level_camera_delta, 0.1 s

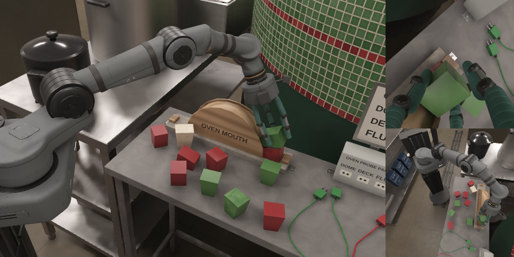R 291 707 879, 42 88 -23, 77 -48 -43, 57. Base. Camera 819, 2 62 79, 100 -3 0

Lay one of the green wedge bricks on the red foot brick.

R497503501500500500489 B500500500
